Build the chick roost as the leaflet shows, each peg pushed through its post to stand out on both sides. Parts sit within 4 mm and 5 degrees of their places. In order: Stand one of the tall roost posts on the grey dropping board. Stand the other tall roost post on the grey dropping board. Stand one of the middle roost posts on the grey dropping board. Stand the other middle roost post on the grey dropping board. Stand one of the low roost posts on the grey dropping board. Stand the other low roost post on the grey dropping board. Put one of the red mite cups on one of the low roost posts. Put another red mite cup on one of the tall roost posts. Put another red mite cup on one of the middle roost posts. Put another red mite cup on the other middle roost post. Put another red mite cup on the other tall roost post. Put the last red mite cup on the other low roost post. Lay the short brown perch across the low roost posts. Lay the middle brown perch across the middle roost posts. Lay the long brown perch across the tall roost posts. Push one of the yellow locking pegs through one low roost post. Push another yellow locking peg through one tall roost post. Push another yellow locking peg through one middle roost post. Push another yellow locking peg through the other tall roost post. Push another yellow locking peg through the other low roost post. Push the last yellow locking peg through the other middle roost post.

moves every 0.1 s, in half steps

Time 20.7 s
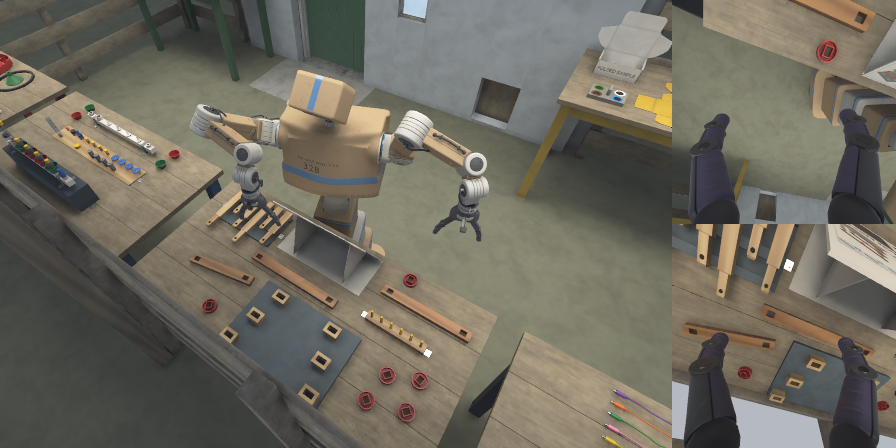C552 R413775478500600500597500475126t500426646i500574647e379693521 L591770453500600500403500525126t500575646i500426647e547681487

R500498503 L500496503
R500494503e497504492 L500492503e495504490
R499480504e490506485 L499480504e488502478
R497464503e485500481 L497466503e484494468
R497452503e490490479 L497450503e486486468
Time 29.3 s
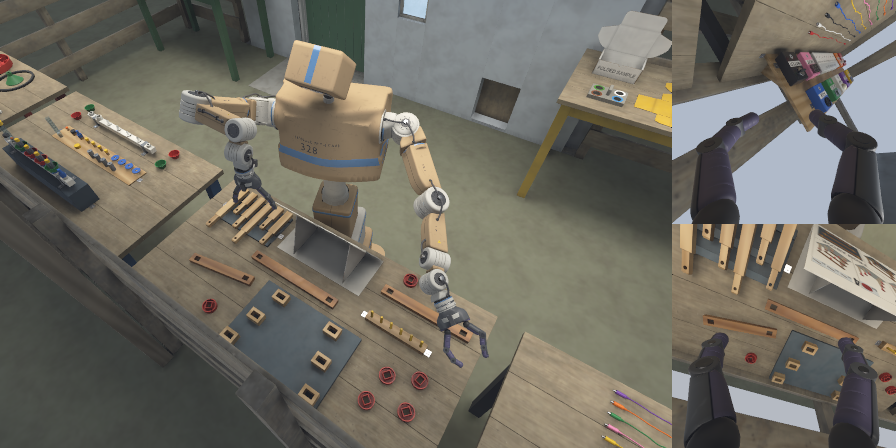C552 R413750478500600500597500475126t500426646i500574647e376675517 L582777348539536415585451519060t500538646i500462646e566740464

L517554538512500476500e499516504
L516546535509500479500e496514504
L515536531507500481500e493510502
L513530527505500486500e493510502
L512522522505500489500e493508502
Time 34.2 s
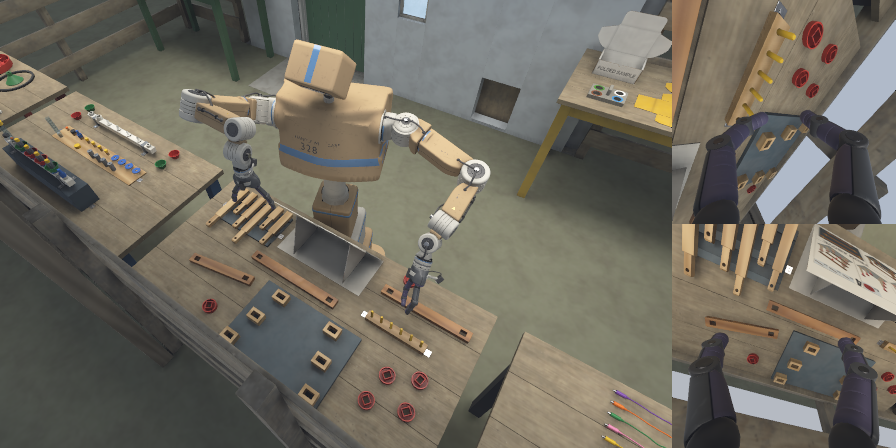C552 R412750480500600500596500473126t500426646i500574647e376675518 L541795397467575442508441420037t500527646i500474647e600725479

B499493468
B499491457
B499489448
B499487440
B498485433
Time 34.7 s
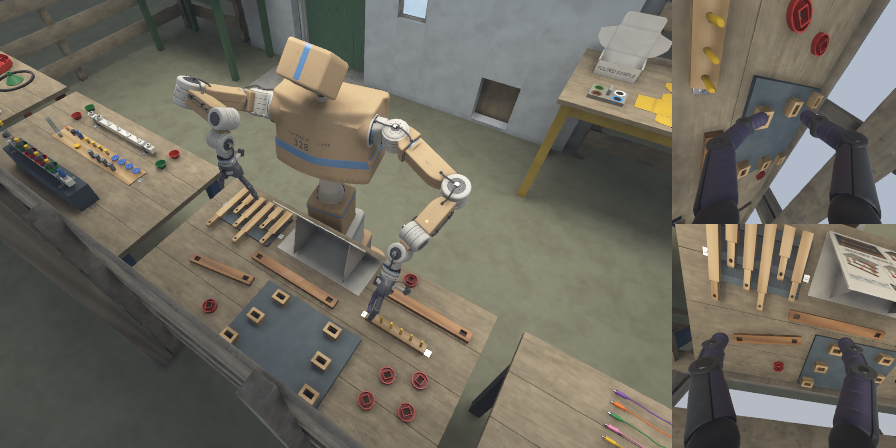C552 R394750496500600500590500457126t500426646i500574647e367675538 L508795391458575448494441419037t500527646i500474647e582725464

B498484426
B498483421
B498482417
L500496503 B498481415
B498482416
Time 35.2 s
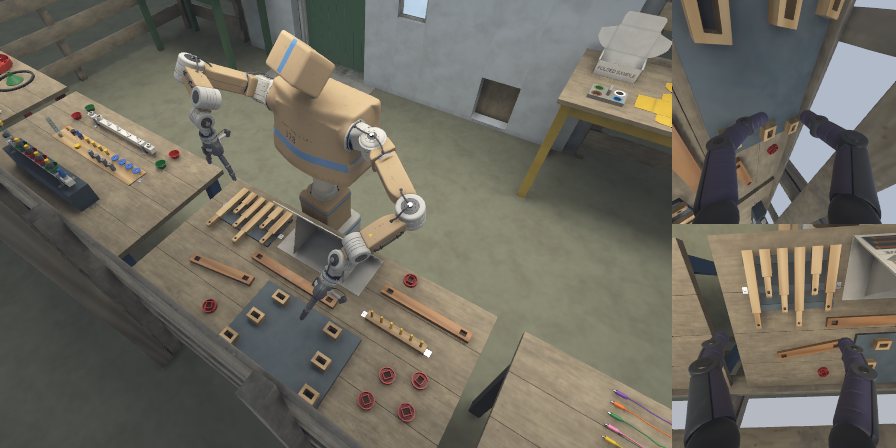C552 R373750527500600500574500433126t500426646i500574647e359675574 L452795395445575463471441424037t500527646i500474647e545725443

B498482414
B498483419
B498483421
B498484427
B498485432
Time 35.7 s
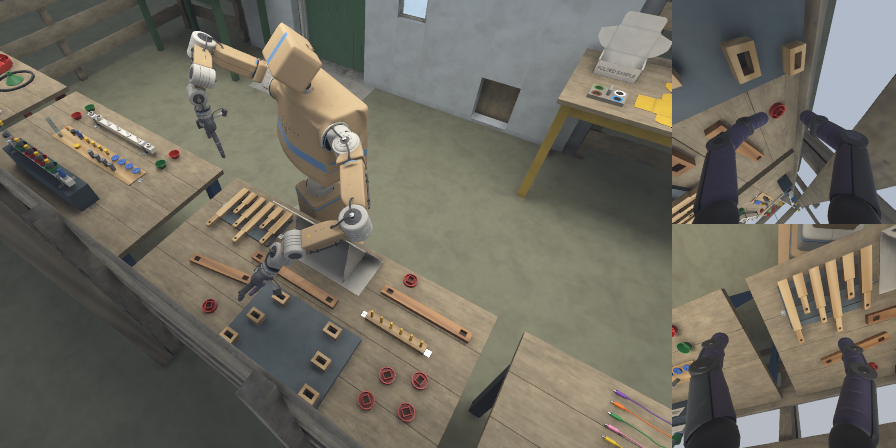C552 R362750562500600500553500415126t500426646i500574647e362675612 L401795413437575479451441435037t500527646i500474647e503725434

B499487440
B499489448
B499491458
B499492467
B500495478
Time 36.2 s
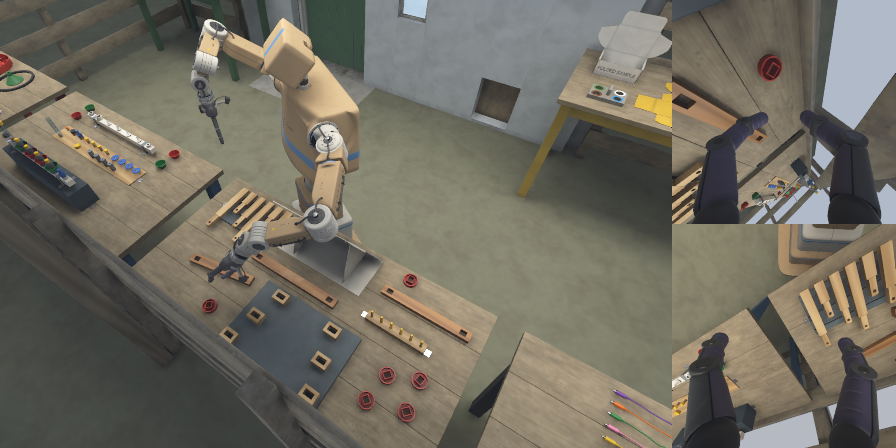C552 R360750583500600500538500408126t500426646i500574647e369675635 L375795430434575490442441444037t500527646i500474647e476725434

B500498489
hold
hold
hold
hold
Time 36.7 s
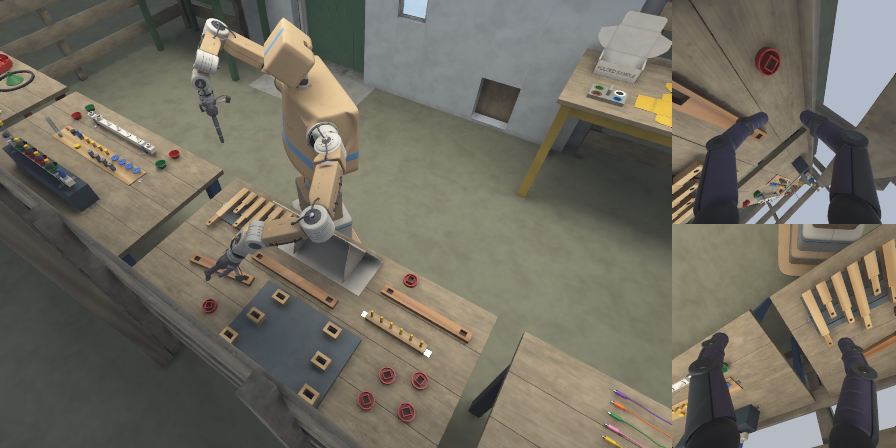C552 R361750584500600500537500407126t500426646i500574647e370675637 L374795431434575491441441445037t500527646i500474647e473725434

hold
L503500523501508496500
L508504541503518491500
L510508559504526487500
L512512572504532484500
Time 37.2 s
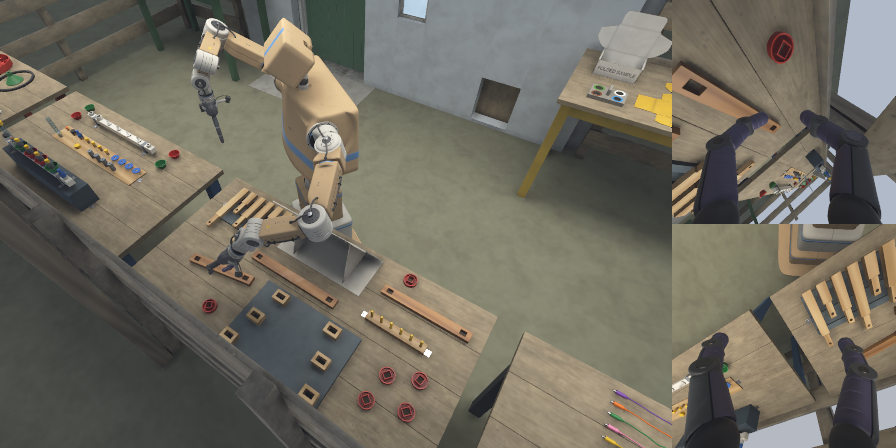C552 R361750584500600500537500407126t500426646i500574647e370675637 L375797439438579500431446452037t500527646i500474647e472725435

L512512580505536483500
L512512580505536483500
L510512576505534483500
L512514580505536480500
L512514577504536482500
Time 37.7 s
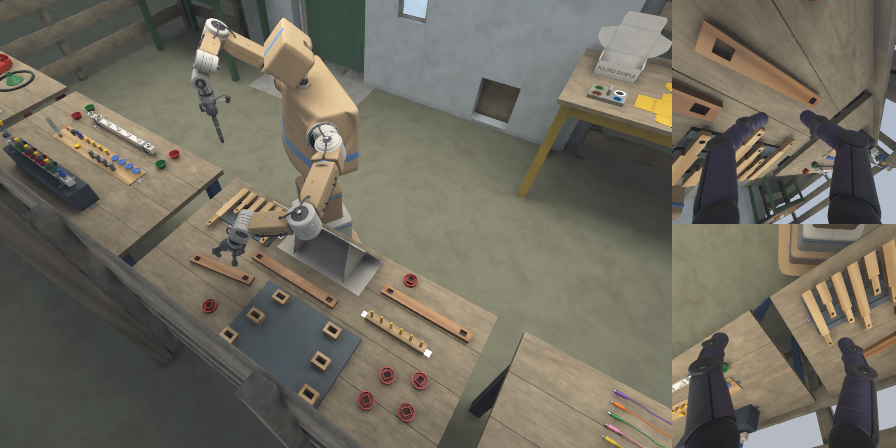C552 R361750584500600500537500407126t500426646i500574647e370675637 L378801460455587521412460475037t500527646i500474647e463724437

L511512579505536483500
L511512579505534483500
L512512580507534481500
L512514580505536483500
L511514579505536483500
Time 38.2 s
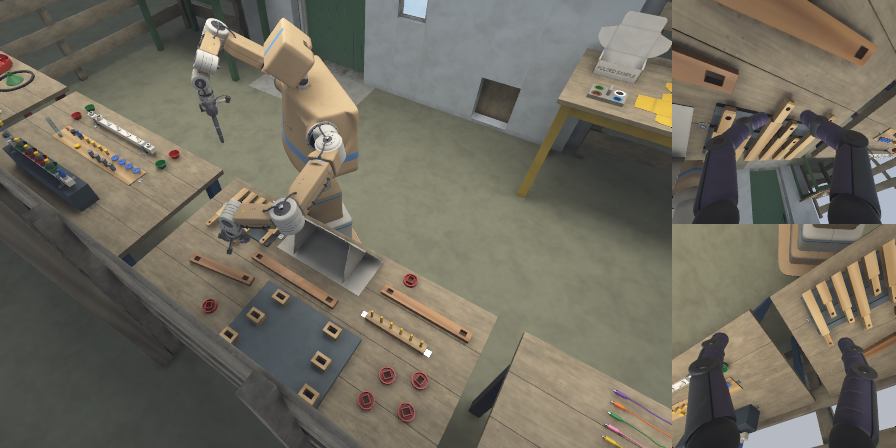C552 R361750584500600500537500407126t500426646i500574647e370675637 L382806480478591536403475503037t500527646i500474647e450725442

L509514580505536483500
L511514579504534482500
L512514580504534482500
L511512579505534483500
L512514580505536483500
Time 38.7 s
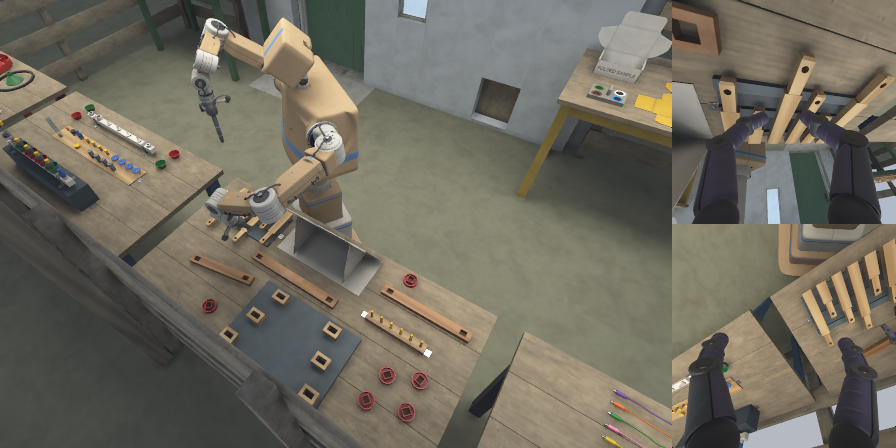C552 R360750584500600500537500407126t500426646i500574647e370675637 L385810500504590542406489532037t500527646i500474647e433726455

L511514579505534483500
L509512575504532484500
L510510565504528487500
L510508553503524489500
L508506541503518491500
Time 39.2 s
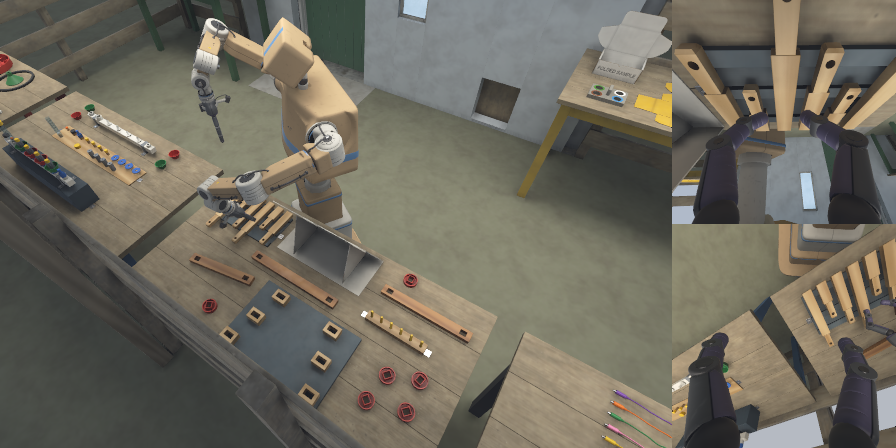C552 R360750585500600500537500407126t500426646i500574647e370675637 L388814517527587541417499555037t500527646i500474647e418727475

L505502521
L504500507
hold
hold
L506496500
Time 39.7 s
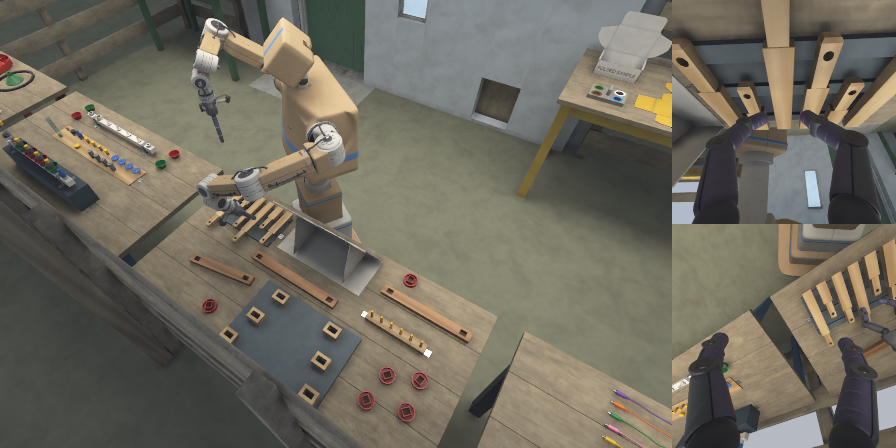C552 R360750585500600500537500407126t500426646i500574647e370675637 L388814519528587541418500557037t500527646i500474647e416728480

hold
L506508500
L507530498
L507544498500502500500
L506548500
